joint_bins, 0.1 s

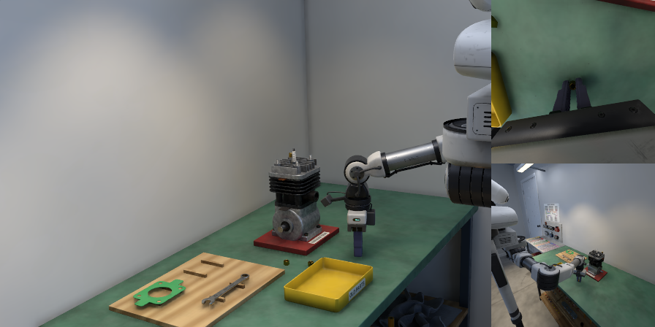R joints 91 92 -104 113 -94 76 2, 606 -260 13, 0 0 -100, 35 -94 0, 12. Torso joints 661. Base. Camera -61 1241 680, 54 -80 -25, -84 -55 -6

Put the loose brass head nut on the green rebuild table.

128 128 128 128 128 128 128 51 128 128 128 128
